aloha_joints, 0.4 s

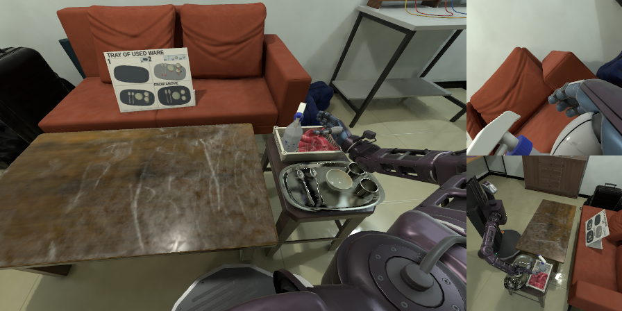R joints 77 91 -122 79 74 47 109, 457 -513 179, 76 65 1, 65 -76 0, 81, tips 12 -18 99, 18 96 100, 3 97 101, -11 98 98, -23 95 80. Torso joints 304. Base. Head -24 49. Camera 121 -35 572, 60 -27 -75, -41 -91 0
[1.341, 1.592, -2.122, 1.387, 1.288, 0.824, 1.905, 1.00, 0.012, -0.018, 0.099, 0.018, 0.096, 0.100, 0.003, 0.097, 0.101, -0.011, 0.098, 0.098, -0.023, 0.095, 0.080, 0.304, 0.000, 0.000, 0.000, -0.420, 0.851]

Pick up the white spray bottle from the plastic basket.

[1.348, 1.568, -2.103, 1.427, 1.351, 0.777, 1.824, 1.00, 0.012, -0.011, 0.103, 0.018, 0.087, 0.105, 0.003, 0.089, 0.105, -0.011, 0.090, 0.102, -0.023, 0.088, 0.085, 0.304, 0.000, 0.000, 0.001, -0.420, 0.851]
